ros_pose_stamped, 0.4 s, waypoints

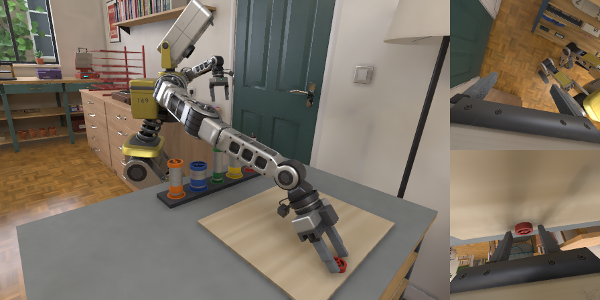R 457 -787 29, 44 -47 -77, 72 69 0, 52. L 299 295 226, 11 -13 -98, -74 -68 0, 110. Base. Camera 145 -1204 427, 12 94 -32, 99 -11 4
right_pose: {position: {x: 0.4568, y: -0.7867, z: 0.0294}, orientation: {x: 0.370, y: 0.864, z: -0.136, w: 0.314}}
right_gripper: {position: 0.0522}
left_pose: {position: {x: 0.2988, y: 0.2946, z: 0.2263}, orientation: {x: 0.912, y: -0.401, z: 0.078, w: 0.037}}
left_gripper: {position: 0.1100}
base: {forward: 0.0000, left: 0.0000, turn_left: 0.000}

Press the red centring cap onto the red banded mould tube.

right_pose: {position: {x: 0.4569, y: -0.7867, z: 0.0264}, orientation: {x: 0.369, y: 0.864, z: -0.137, w: 0.315}}
left_pose: {position: {x: 0.2987, y: 0.2947, z: 0.2264}, orientation: {x: 0.912, y: -0.401, z: 0.079, w: 0.037}}
